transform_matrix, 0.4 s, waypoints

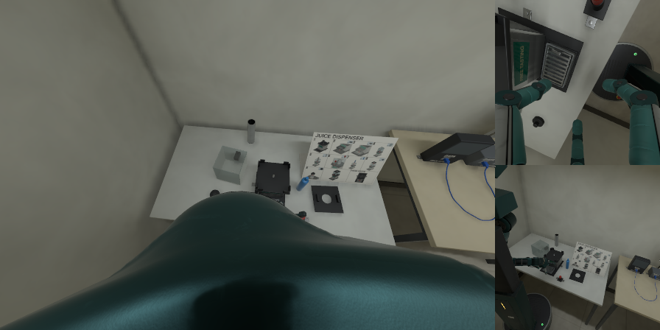R 216 -152 143, 21 6 -97, -89 42 -17, 91, tips 0 -55 153, 46 27 153, -46 27 153. Base. Camera 94 -9 930, 47 -7 -88, -15 -99 0
matrix: -0.399 -0.891 0.215 0.216 -0.905 0.420 0.062 -0.152 -0.145 -0.170 -0.975 0.143; gripper: 0.091; thumb: 0.000 -0.055 0.153; index: 0.046 0.027 0.153; middle: -0.046 0.027 0.153
base: 0.000 0.000 0.000

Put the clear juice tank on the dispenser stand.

matrix: 0.062 -0.981 0.183 0.267 -0.989 -0.036 0.143 -0.125 -0.134 -0.190 -0.973 0.191; gripper: 0.146; thumb: 0.000 -0.084 0.153; index: 0.073 0.042 0.152; middle: -0.073 0.042 0.153
